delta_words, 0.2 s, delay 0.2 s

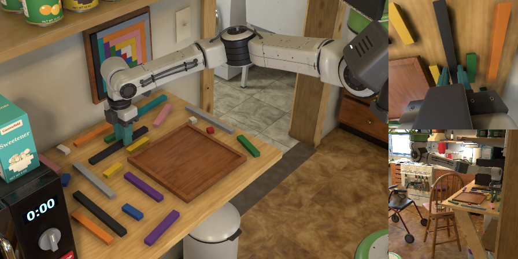R -211 904 1168, 0 100 0, -75 0 66, 23. Base. Camera 1921, 0 60 80, 100 0 0

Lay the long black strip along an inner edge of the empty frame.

R up 2 close 23 B500500500
